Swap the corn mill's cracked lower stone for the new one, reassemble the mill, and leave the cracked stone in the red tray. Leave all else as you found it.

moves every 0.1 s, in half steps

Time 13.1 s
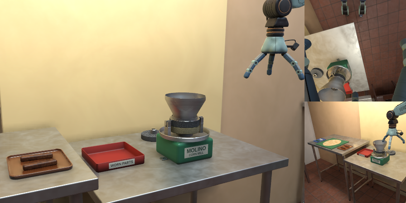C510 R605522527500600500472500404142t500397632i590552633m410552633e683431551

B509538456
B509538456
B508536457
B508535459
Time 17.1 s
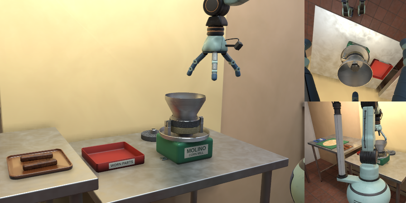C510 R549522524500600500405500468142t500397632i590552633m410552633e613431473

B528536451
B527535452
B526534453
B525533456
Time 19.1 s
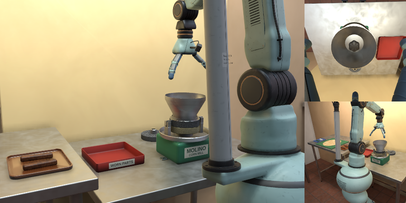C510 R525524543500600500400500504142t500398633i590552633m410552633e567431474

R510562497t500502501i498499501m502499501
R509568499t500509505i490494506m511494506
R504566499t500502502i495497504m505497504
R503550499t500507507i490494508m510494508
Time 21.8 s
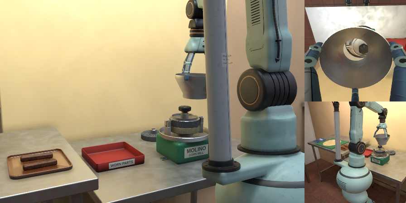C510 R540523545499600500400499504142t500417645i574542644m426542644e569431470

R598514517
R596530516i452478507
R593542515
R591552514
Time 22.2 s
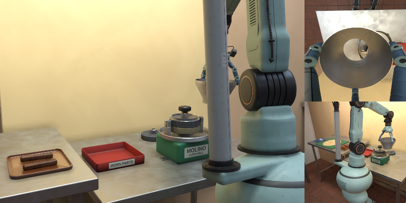C510 R560530549499600500400499504142t500417645i574542644m426543644e569431470

R586560514
R580566514
R577572511
R569578510
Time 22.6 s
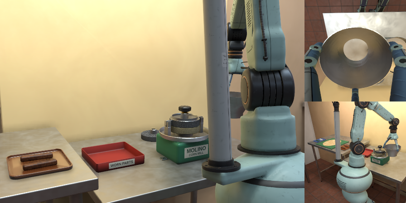C510 R577545552499600500400499504142t500417645i574542644m426543644e569432479

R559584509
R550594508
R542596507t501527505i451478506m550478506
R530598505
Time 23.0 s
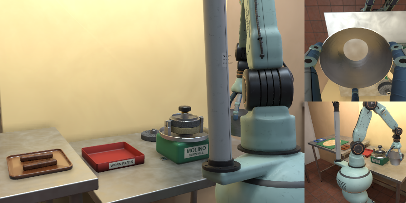C510 R588565554500600500400500504142t500417645i574542644m426543644e573437495

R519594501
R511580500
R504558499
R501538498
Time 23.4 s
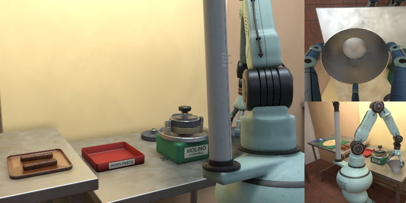C510 R590580554500600500400500504123t500427648i558535650m444536650e576444509

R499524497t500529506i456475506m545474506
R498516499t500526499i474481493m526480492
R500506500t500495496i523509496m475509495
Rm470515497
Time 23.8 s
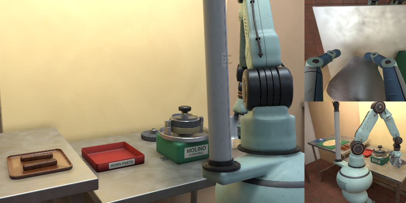C510 R590583554500600500400500504075t500447648i536521649m464521648e576446511

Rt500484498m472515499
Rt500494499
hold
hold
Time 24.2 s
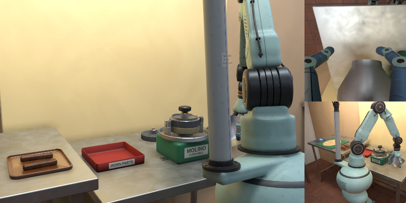C510 R590583554500600500400500504109t500437647i554531647m446531647e576446511

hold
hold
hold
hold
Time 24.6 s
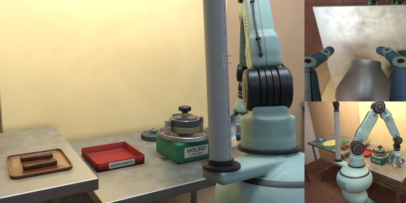C510 R590583554500600500400500504109t500437647i554531647m445531647e576446511

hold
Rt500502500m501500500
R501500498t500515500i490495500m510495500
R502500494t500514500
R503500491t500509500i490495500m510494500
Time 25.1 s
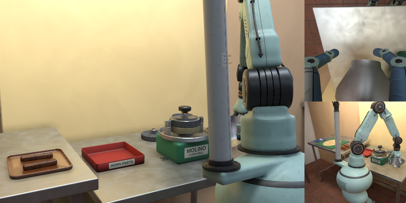C510 R590583553500600500400500504088t500450647i546527647m454527647e577446511

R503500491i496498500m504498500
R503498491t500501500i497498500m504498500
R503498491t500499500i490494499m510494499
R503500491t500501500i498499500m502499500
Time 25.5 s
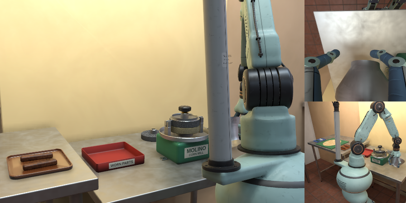C510 R591583551500600500400500504076t500451647i539523647m461522646e577445510

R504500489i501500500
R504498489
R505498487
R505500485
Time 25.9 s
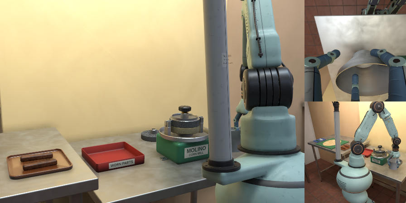C510 R592582549500600500400500504080t500452647i543523647m459524647e577444509

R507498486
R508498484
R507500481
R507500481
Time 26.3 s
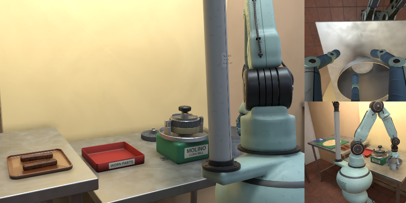C510 R593582544500600500400500504080t500452647i542524647m459524647e578443507

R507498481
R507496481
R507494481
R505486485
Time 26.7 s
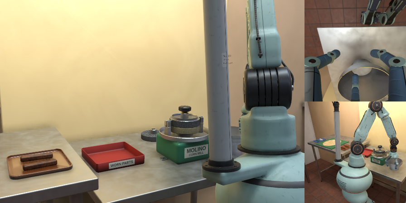C510 R595581541500600500400500504080t500452647i542524647m459524647e578442504

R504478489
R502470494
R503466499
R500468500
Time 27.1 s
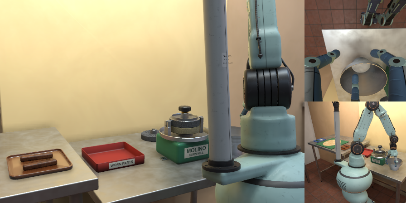C510 R595574540500600500400500504080t500452647i542524647m459524647e577438498

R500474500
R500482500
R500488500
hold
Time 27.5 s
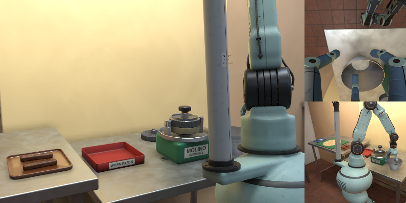C510 R595571539500600500400500504080t500452647i542524647m459524647e576437494

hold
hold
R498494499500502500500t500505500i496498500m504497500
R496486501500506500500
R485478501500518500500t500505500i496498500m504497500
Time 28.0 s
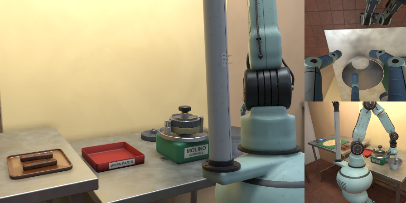C510 R594569539500600500400500508072t500456647i539522647m462522647e575436493

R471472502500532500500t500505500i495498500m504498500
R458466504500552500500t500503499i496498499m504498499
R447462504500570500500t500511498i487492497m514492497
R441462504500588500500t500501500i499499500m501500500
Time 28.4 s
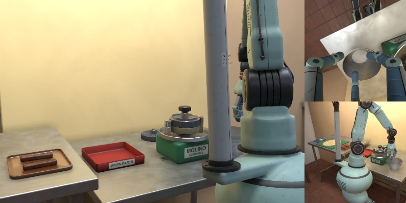C510 R585561540501600500413501549054t500464646i530518645m471517645e571434485

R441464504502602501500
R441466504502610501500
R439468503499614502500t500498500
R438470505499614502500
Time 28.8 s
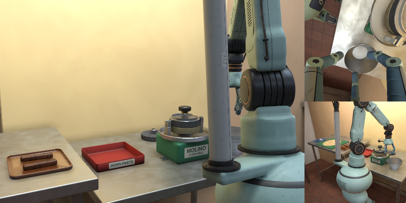C510 R571554541501600500477500597063t500460646i534520647m466520647e569432478

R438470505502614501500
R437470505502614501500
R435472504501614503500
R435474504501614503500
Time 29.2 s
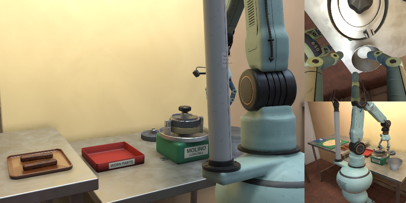C510 R557547542501600500558499581063t500460646i535520647m466520647e568431474

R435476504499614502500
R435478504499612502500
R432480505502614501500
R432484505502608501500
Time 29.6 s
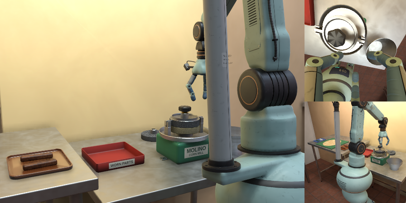C510 R543543542501600500599499512063t500460646i535520647m466520647e567431474

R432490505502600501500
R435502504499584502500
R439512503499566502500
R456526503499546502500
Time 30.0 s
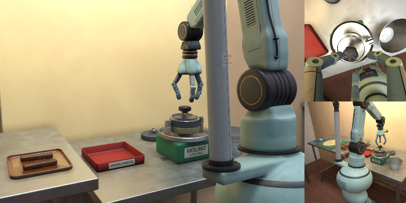C510 R529544543501600500590499456063t500460646i535520647m466520647e564433479

R474538501502528501500
R489540500502512501500
R496536499t500506500i495497500m505497500
R501528498t500512500i490494500m510494500
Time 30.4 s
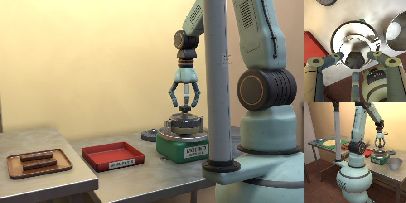C510 R527551543500600500586500448061t500461646i534519647m467520647e561434484

R500518500t500512500i490494500m510494500
Rt500512500i489494500m510494500
Rt500504499i494497498m505497498
R502502501t500514493i481489490m519489490
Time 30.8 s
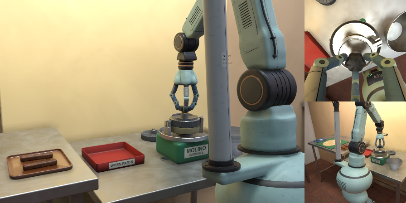C510 R527553543500600500586500449043t500471647i526515647m474515647e560435485

Rt500525487i469482480m531482480
Rt500528486i467481479m534480478
hold
Rm533481479
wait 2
R501502498500488500500
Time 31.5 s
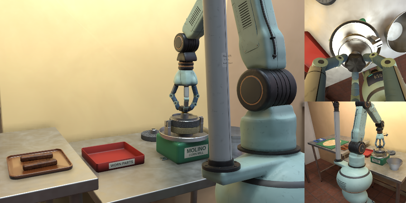C510 R527554543500600500586500449041t500472646i525514646m475515646e560435486

R499504497500472500500
R499504497498456499500
R499504497498440499500
R499502496500418500500i470479480m535484479
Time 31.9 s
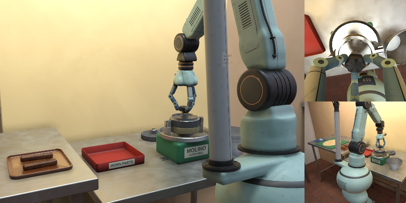C510 R527554543500600500597500476041t500472646i523516645m474513646e560435486

R499502496500396500500
R501504498500388500500
R501502498500388500500
R501502498498388499500
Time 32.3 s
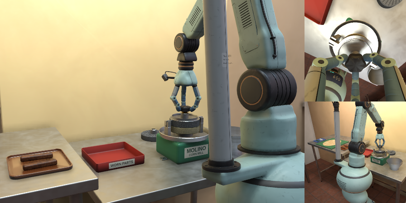C510 R527554543500600500579500561041t500472645i525514646m475515646e560435486

R501502498498386499500
R500502500500388500500
R500502500500388500500
R500502500500388500500
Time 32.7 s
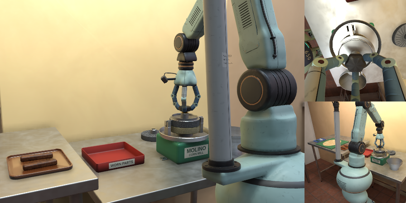C510 R527554543500600500508500600041t500472645i525514646m475515646e560435486

R500502500500388500500
R500502500500390500500
R498502499500388500500
R498502499498388499500
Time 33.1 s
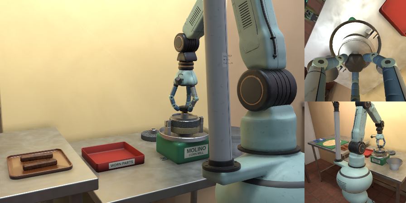C510 R527554543500600500432500573041t500472646i525514646m475515646e560435486

R498502499498388499500
R498502499500388500500
R498502499500388500500
R498502499500388500500
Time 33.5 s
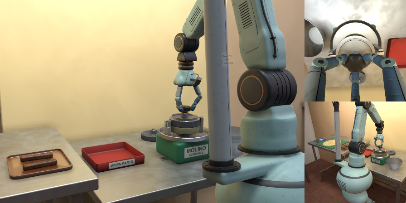C510 R527554543500600500400500500041t500472646i525514646m475515646e560435486

R498502499498388499500
R498502499498388499500
R498502499500388500500
R499500497499388502500
